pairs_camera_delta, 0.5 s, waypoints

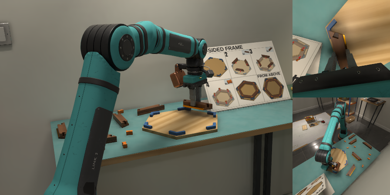R 209 19 1375, 6 96 26, -67 23 -71, 29. Camera 455, -6 -96 -26

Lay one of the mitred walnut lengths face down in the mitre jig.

position x=+3 y=+2 z=+1 rotation rx=+0.0 ry=-0.5 rz=-0.2 grip=-28
